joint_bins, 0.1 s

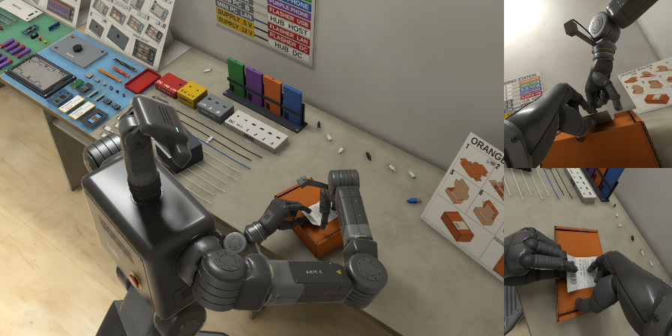R joints 67 27 -78 85 72 -64 10, 482 -47 868, -26 -8 -96, 65 73 -23, 40, tips 15 9 124, 15 83 126, 6 44 74, -10 41 66, -21 39 60. L joints 3 10 -50 95 79 45 -60, 448 -13 873, 88 -26 -40, -45 -16 -88, 2, tips 15 -34 124, 17 -58 125, 6 -45 64, -10 -42 57, -22 -41 52. Torso joints 332. Base. Camera -350 -838 2299, 41 55 -73, 78 -63 -3

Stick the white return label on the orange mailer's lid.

127 128 128 128 127 128 128 107 128 128 128 128 128 128 128 128 128 128 128 128 128 128 128 126 129 127 130 127 129 128 23 128 128 128 128 128 128 128 128 128 128 128 129 128 128 128 128 128 128 128
